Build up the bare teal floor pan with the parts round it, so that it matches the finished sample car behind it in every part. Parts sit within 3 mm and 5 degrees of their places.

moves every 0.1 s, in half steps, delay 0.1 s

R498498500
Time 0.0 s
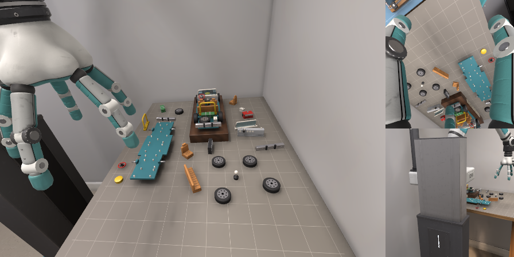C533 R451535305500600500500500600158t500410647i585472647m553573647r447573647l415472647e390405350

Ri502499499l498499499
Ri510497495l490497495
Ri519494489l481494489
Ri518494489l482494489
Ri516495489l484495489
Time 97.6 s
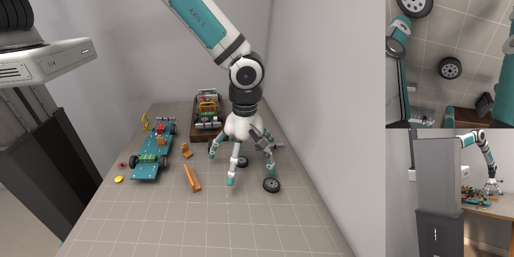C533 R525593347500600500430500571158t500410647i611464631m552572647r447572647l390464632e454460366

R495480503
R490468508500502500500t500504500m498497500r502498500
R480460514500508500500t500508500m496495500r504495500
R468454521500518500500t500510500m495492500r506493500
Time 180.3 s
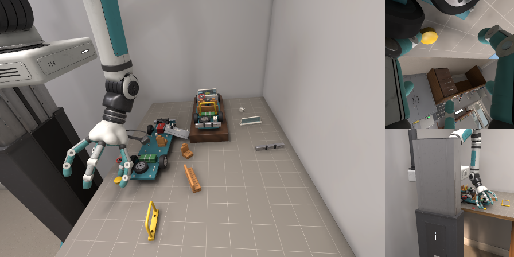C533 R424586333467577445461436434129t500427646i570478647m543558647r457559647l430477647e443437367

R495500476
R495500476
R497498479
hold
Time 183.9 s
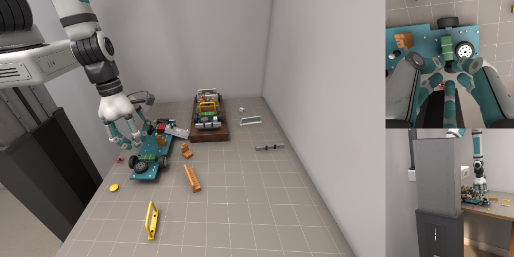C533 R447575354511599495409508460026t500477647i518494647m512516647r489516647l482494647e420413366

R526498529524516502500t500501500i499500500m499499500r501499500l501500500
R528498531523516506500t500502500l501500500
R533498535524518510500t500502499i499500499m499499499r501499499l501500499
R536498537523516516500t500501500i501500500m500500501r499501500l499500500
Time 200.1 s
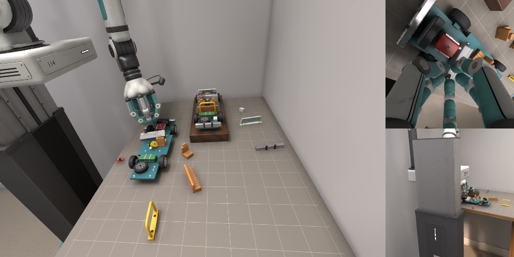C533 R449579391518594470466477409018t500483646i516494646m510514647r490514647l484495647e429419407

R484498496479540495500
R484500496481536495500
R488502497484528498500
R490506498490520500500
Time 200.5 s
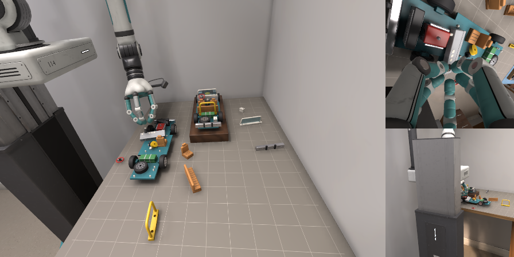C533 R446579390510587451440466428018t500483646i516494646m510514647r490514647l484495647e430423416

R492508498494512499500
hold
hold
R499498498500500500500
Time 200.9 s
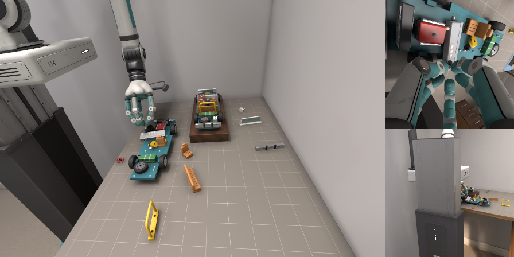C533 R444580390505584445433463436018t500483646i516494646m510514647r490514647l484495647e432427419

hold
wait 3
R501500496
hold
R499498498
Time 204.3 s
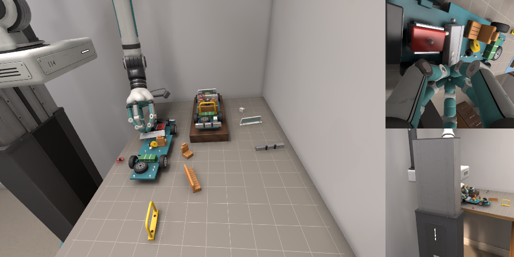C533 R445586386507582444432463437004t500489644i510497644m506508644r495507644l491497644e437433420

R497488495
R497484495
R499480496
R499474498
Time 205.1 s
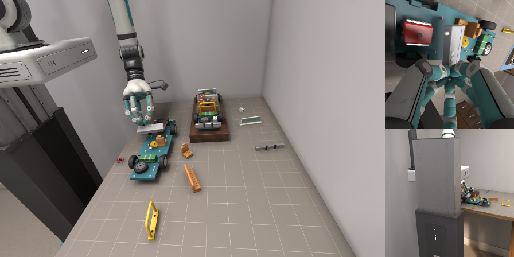C533 R445577386508583445431465437004t500489644i510497644m506508644r495507644l491497644e432425417

R509472549534500494500
R511482558543504494500
R511488558547506495500
R513494559548506497500
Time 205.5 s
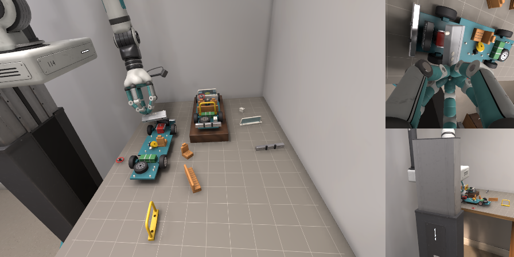C533 R447572399512594468430485431004t500489644i510497644m506508644r495507644l491497644e422415411

R512498561550504498500
R512500561550504498500
R511502558549506499500
R513504559549506501500
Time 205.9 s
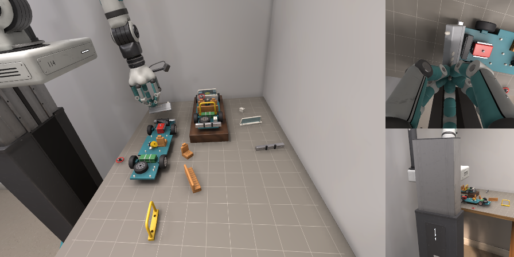C533 R450572413512599503427511432004t500489644i510497644m506508644r495507644l491497644e420411405

R513508559549506501500
R511514558549506501500
R513518559549506501500i486504491m493489492l513506491
R513524559549504503500
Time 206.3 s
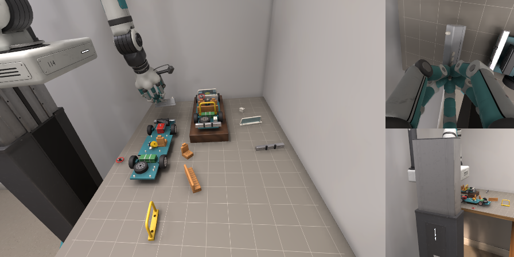C533 R453574427512592536424532444004t500489644i510497644m506508644r495507644l491497644e426415401

R509536556546504505500
R509544547538504505500
R505548532524502504500
R500546518514500503500
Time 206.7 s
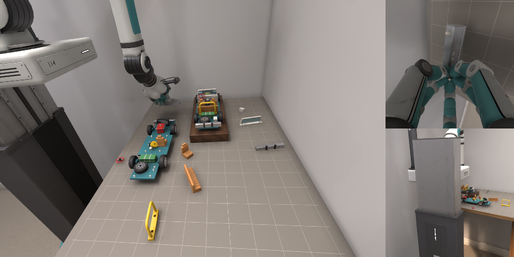C533 R456582440510578561421544457004t500490644i510497644m506508644r495508644l491497644e441430400

R498536508
R498524500
R499512498
hold
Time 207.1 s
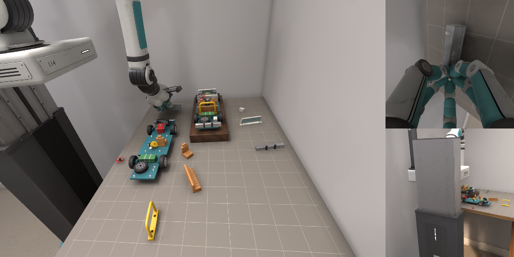C533 R456589441509576564421545459004t500490644i510497644m506508644r495507644l491497644e447439400

hold
R497504497497496497500
R498510500495492497500
R498510500497494497500
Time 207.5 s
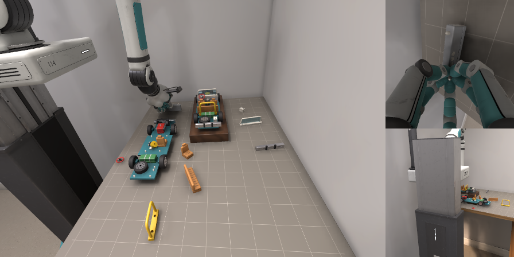C533 R456590441509577563422545456004t500490644i510497644m506508644r495508644l491497644e448440401

R499508498
R499506498
Rt500506497i489502493m494492494r505492494l510504493
Rt500502499i496501498m498497498r502497498l503501498
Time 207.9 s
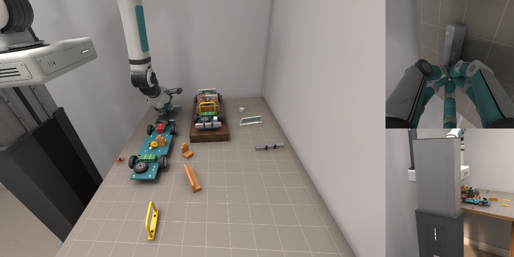C533 R456592441509578563423545454004t500490644i510497644m506508644r495507644l491497644e448442402

Rt500499500i501500500m501500500r500501500l499500500
Rm500501500
Ri501500500m501501500r500501500
Rt500499500r499501500l499500500
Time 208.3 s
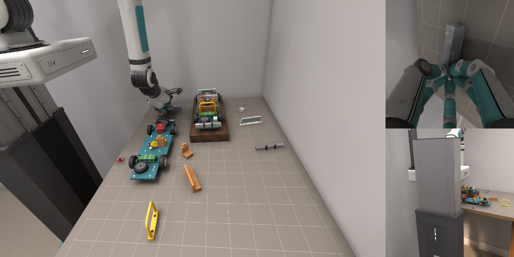C533 R456592441509578563423545454007t500488645i512496644m507509644r494509644l490496645e448442402

Rt500497500i503499500m502502500r498502500l497499500
Rt500496500
Rt500496501i503499501m502503501r497504501l495499501
Rt500496501i503499501m502504501r497504501l495499501
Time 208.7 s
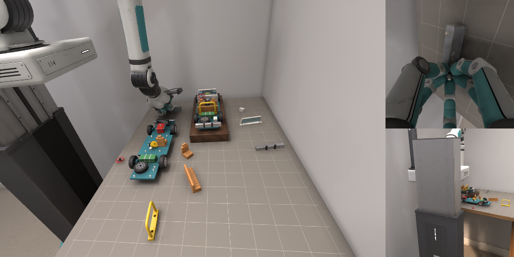C533 R456592441509578563423545454013t500485645i514496644m509511644r492511644l487496645e448442402

Rt500497501i503499501m502504501r497504501l495499501
Ri503499501m502503501r498503501l497499501
hold
Rm501501501r499501501
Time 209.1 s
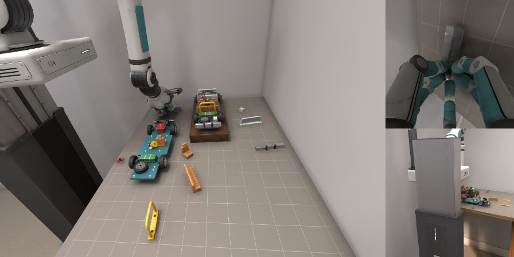C533 R456592441509578563423545454021t500481646i518495646m511515646r489515645l482494646e448442402

hold
hold
R497496495
R498492493
R498488491t500499500l499500500
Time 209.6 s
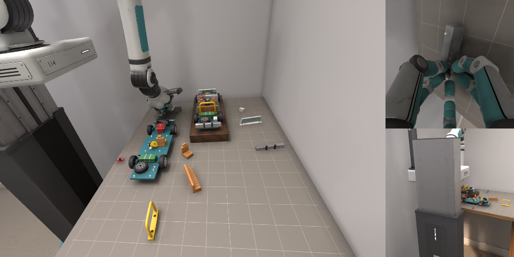C533 R456592441509578563423545454023t500481646i518494646m512516646r488516646l482494646e448442401

R496486489
R495484486
R495480485t500500501i501499501
R496476481
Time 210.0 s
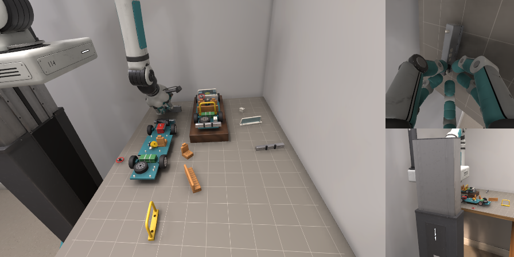C533 R455589439509578563423545455023t500480646i518494646m512516646r488516646l481494646e447439399

R495472476499500498500t500497500i503499500m502502500r498502500l497499500
R494468466496492493500t500494500i506498500m504505500r496505500l494498500
R493466453493480486500t500491500i509497500m506508500r495508500l491497500
R494470441491466477500t500489500i511497500m506509500r494509500l490496500
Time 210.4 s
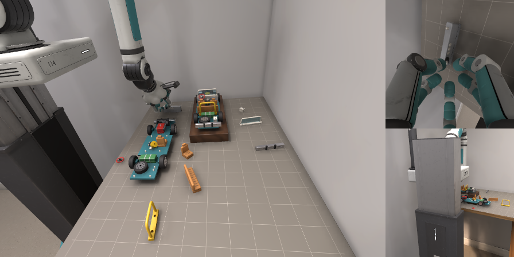C533 R454583433509579561427547450031t500476647i522493646m514519646r486518646l478493646e444433395

R493476435488454472500t500489500i511496500m507509500r493510500l489496500
R493484435486448472500
R494488439486446472500
R493492443486446474500
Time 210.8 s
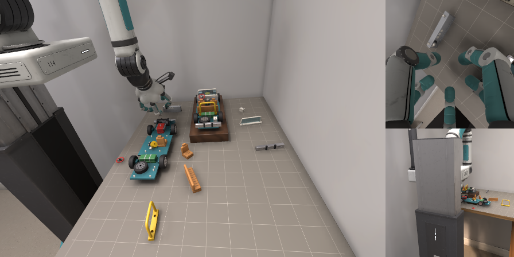C533 R453579419505582556460553426054t500464647i533489646m521528646r479528646l467489646e439426385

R493492443488446474500
R495494445487444476500
R495496445487444476500
R494498447487446476500
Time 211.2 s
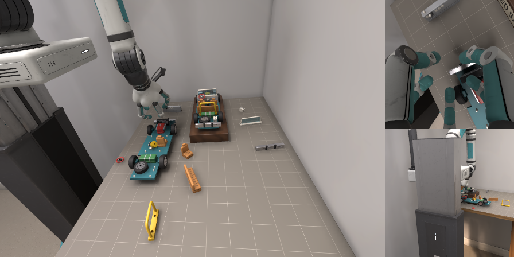C533 R452577407500587549504549413056t500464647i534489646m521529646r479530646l466489646e435423379

R494498449487446478500
R494498449486444480500
R494498449488442481500
R494500449488442481500
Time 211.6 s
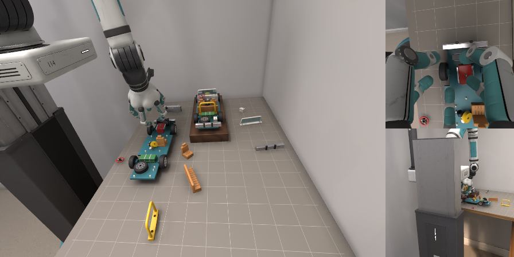C533 R451577395496592540548537420056t500464647i534488646m521529646r479530646l466489646e432421375

R494502449488444483500
R494502449487444485500
R493504451487442485500
R493506451487444485500
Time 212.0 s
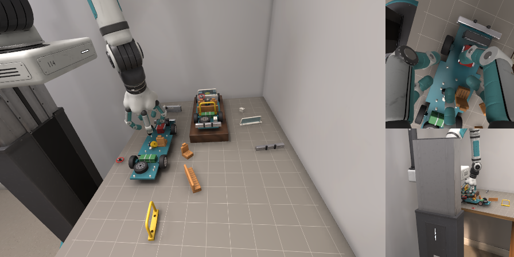C533 R450578384493595529581523446056t500464647i534488646m521529646r479530646l466489646e430420372

R493508451487446487500
R494508455488452489500
R495512460490462491500
R495520468491476496500
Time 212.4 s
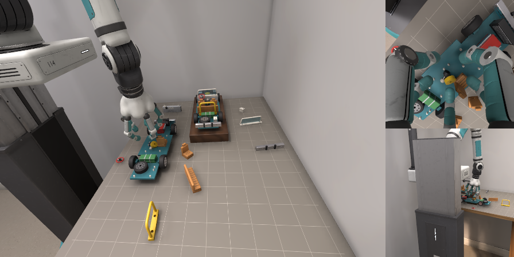C533 R449580373493598518597510480056t500464647i534488646m521529646r479530646l466489646e430420369

R494526480494488499500
R496518491
hold
hold
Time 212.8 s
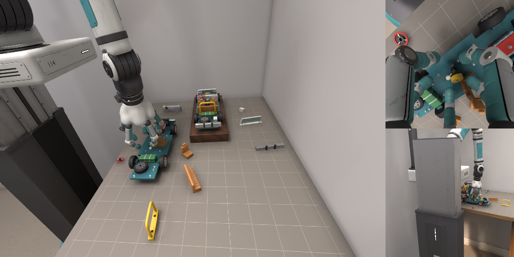C533 R449584369493599515599509488056t500464647i534488646m521529646r479530646l466489646e432423367

hold
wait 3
R498498501
hold
hold
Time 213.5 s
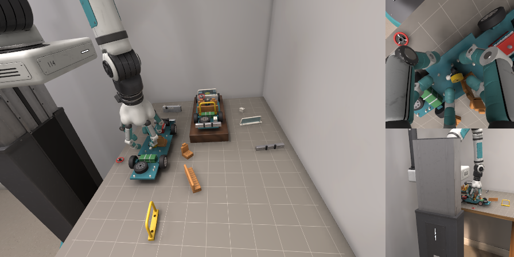C533 R448584369493599515599509488056t500464647i534488646m521529646r479530646l466489646e432423367

hold
R497508497500498500500
R497518497500496500500
R499520498500496500500
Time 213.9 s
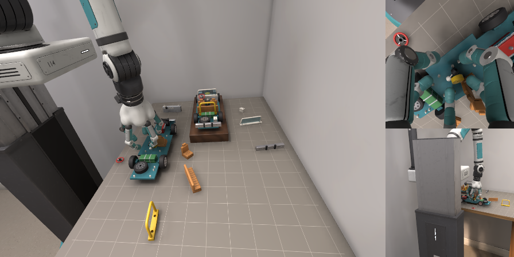C533 R448586369493599514599509489056t500464647i534488646m521529646r479530646l466489646e433424367

R498516500
R498512500
R498508500
R498506500
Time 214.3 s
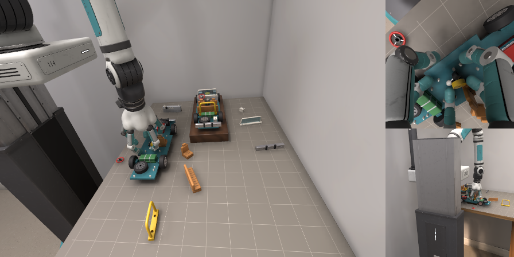C533 R448589369493599514599509490056t500464647i534488646m521529646r479530646l466489646e436427366

Rt500502500i499501500m499499500r500499500l501500500
R500502500i498501500r501499500l502501500
Rt500504499i495502499m497496499r503496499l505502499
R500500500t500504499i495502499m496496499l505502499
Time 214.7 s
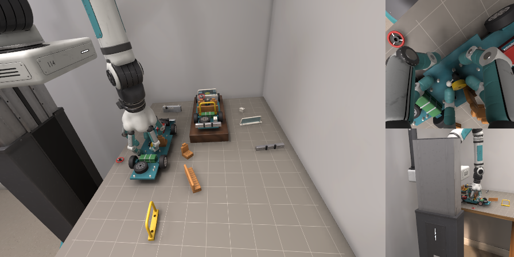C533 R448590369493599514599509490053t500466647i533489646m521527646r479528646l467489646e436428366

R500500500500500500500
Rt500503499i497501499m498497499r502497500l503501499
Ri497501499m498498499l503501499
Rt500498501i502499501m501502501r500501501l498499501
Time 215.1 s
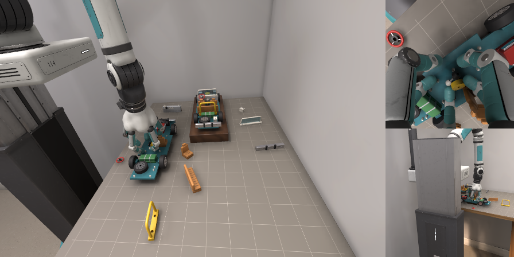C533 R449590369493599514599509490045t500470645i529491645m518524645r481525645l471491645e436428366

Rt500498502i502499502m502503502r498503502l498499502
Rt500498501i502499501m501502501r500501501l498499501
Rt500503499i496501499m497497499r502498499l504501499
Rt500504498i494502498m496495498r503496499l506502498
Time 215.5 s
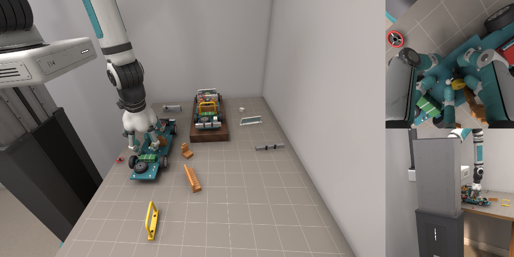C533 R449590369493599514599509490047t500468647i530490646m519526646r481525646l470490646e436428366

hold
hold
Rt500501500
hold
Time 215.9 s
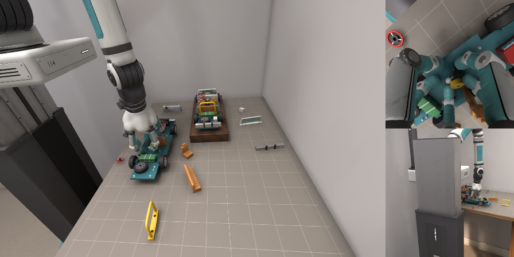C533 R449590369493599514599509490041t500472645i525492645m518522645r482522645l475492645e436428366

hold
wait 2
R498498500
R498494500
R498492500
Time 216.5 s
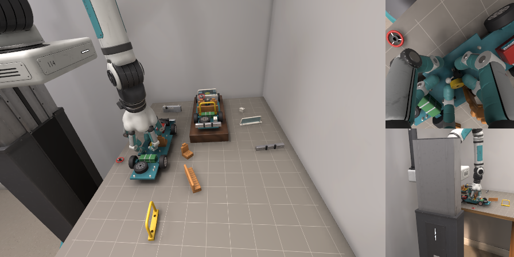C533 R449590369493599514599509490040t500472645i524492645m518522645r482522645l475492645e436428366

R496490499
R496486499
R496482501
R496486501
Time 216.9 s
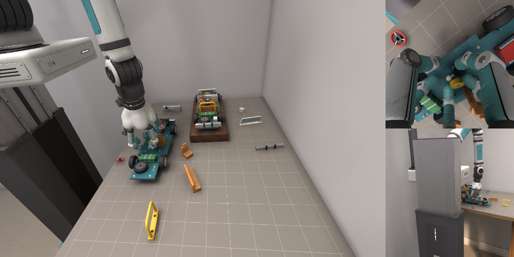C533 R448587369493599514599509490040t500472645i524492645m518522645r482521645l475492645e435426366

hold
hold
hold
R498488500
R499474498
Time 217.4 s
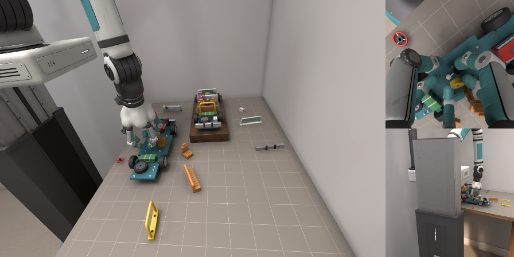C533 R448586369493599514599509490040t500472645i524492645m518522645r482521645l475492645e434425367

R505460497502504499500
R512454495504508499500
R527458490508524502500
R541468485512538503500
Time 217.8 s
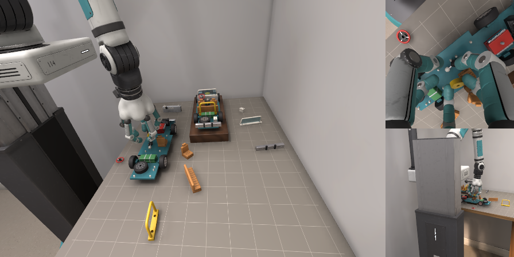C533 R450579369494599516599508487040t500472645i524492645m518522645r482521645l475492645e428419368

R547478483516544504500
R545484482515546506500
R543488484515546506500
R541490485517544506500
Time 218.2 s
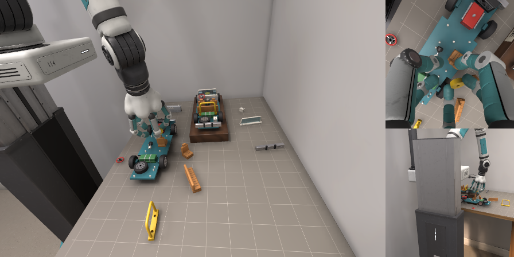C533 R459574366497596527590514458040t500472645i524492645m518522645r482521645l475492645e427419364

R541492483517544506500
R543494484517544506500
R543496484518544504500
R543498484519544505500
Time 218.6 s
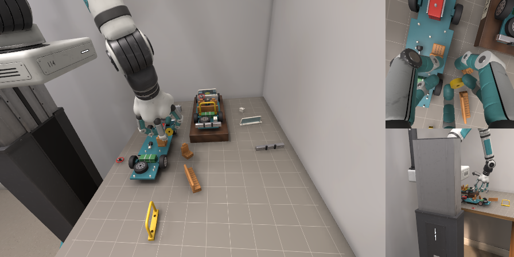C533 R469572363503592538570525433040t500472645i524492645m518522645r482521645l475492645e428422359

R543498484521544507500
R543500484521542507500
R543500484521542507500
R543502484523542508500
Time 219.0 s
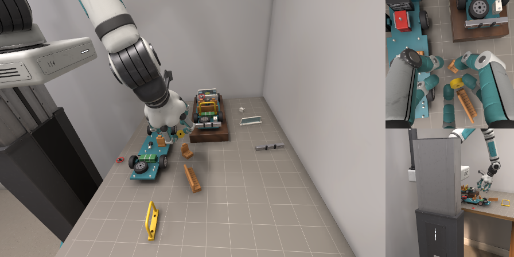C533 R479572359513586549544540419040t500472645i524492645m518522645r482521645l475492645e430428353

R545504484525540508500
R545504484525540508500
R545506484525538508500
R545508484527538506500
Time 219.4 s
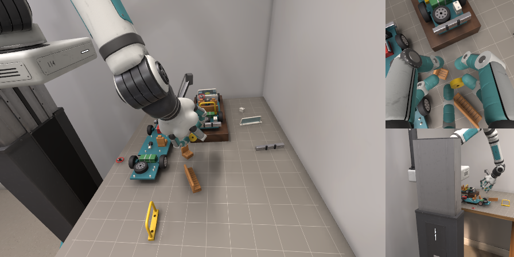C533 R490572356524578558515556419040t500472645i524492645m518522645r482521645l475492645e433435347

R547512484529538507500
R549514483531536507500
R549518483531534507500
R549524483533534508500
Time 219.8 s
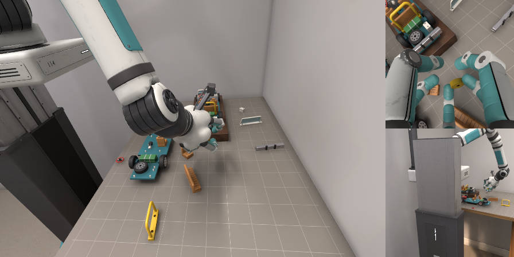C533 R501575353536566566489573432040t500472645i524492645m518522645r482521645l475492645e436446342

R551534483532530505500
R547544484528524505500
R533548489518516502500
R518548494
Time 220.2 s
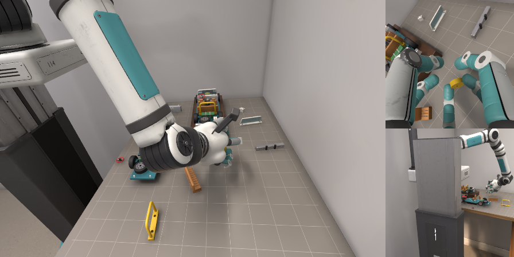C533 R513582349547553571472585455040t500472645i524492645m518522645r482521645l475492645e440462337

R506538499500502498500
R500526502500502498500
R498514501
hold
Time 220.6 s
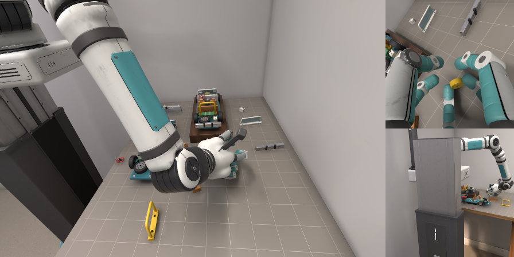C533 R515590348550550571471587459040t500472645i524492645m518522645r482521645l475492645e441472336

hold
hold
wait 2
R500496502
hold
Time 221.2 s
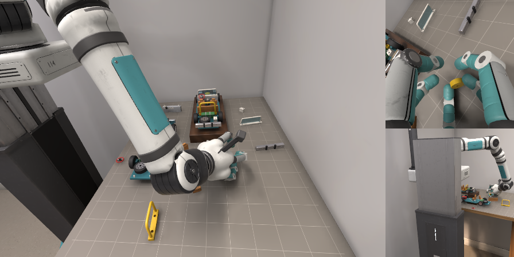C533 R515591348550550571471587459040t500472645i524492645m518522645r482521645l475492645e441473336

hold
hold
R498504501
R498508501
R498508501
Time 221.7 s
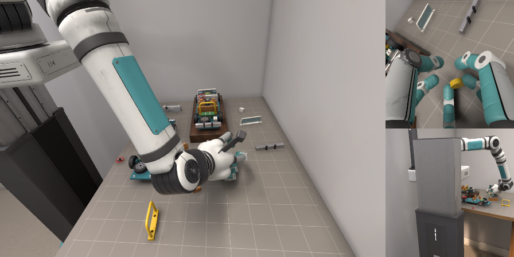C533 R515592348550550571471587459040t500472645i524492645m518522645r482521645l475492645e441473336

R498504500
R497500497498500501500
hold
R495498497495500503500
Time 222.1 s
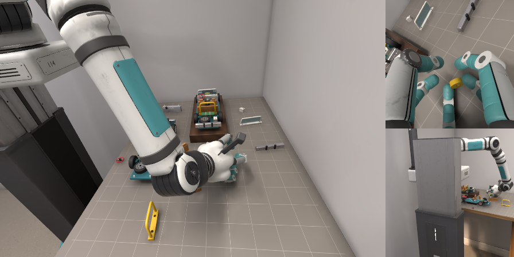C533 R515593348550551570470586459039t500472645i524492645m518521645r482521645l475492645e441474336

R495498497493500504500
R497498497493500504500
R496500499492500506500
R496500499490500506500
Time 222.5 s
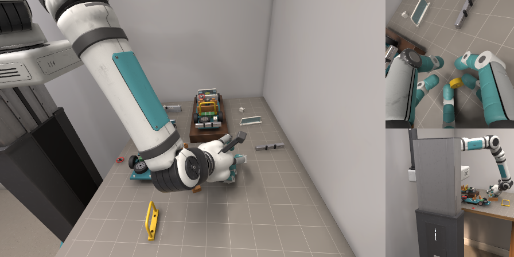C533 R514593347548556568468583455039t500472645i524492645m518521645r482521645l475492645e441472336

R498500500490500506500
R498500501490500508500
R498500501490500506500
hold
